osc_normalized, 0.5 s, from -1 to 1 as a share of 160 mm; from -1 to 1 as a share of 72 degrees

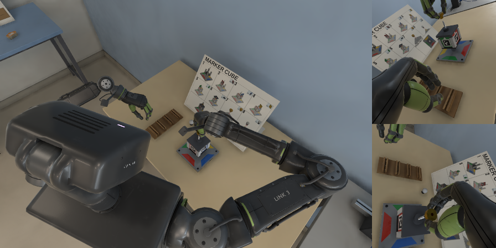R 406 -85 197, -1 0 -100, 82 58 -1, 17, tips 15 29 124, 24 61 125, 6 61 125, -11 43 56, -22 42 51. L 421 197 131, -13 -26 -96, -35 91 -20, 13, tips 15 -33 124, 23 -61 126, 6 -61 125, -10 -40 66, -21 -39 60. Base. Camera -8 -198 907, 50 21 -84, 37 -93 -1

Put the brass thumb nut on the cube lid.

[0.002, 0.008, -0.086, 0.003, -0.009, 0.000, 0.94, 0.000, 0.000, 0.000, 0.000, 0.000, 0.000, 0.000, 0.000, 0.000, 0.000, 0.000, 0.000, 0.000, 0.000, 0.000, 0.000, 0.000, 0.000, 0.000, 0.000, 0.000, 0.72, 0.000, 0.000, 0.000, 0.000, 0.000, 0.000, 0.000, 0.000, 0.000, 0.000, 0.000, 0.000, 0.000, 0.000, 0.000, 0.000, 0.000, 0.000]
